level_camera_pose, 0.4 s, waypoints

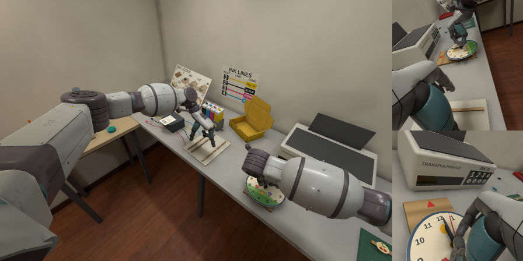R 325 658 376, 0 99 11, 100 0 -1, 0, tips 25 47 133, 27 68 136, 9 55 79. L 36 610 610, -8 98 -19, -92 1 39, 76, tips 21 7 153, 21 -123 155, 9 -55 93. Base. Camera 717, 0 66 75, 100 0 0
R581664344500599511600500499000t500500500i500500500m500500500 L509652403492598481408501539076t500500500i500500500m500500500 B500500500

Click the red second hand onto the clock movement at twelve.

R581665344t501514492i503486491 L500654408495599488409500541076m500499499
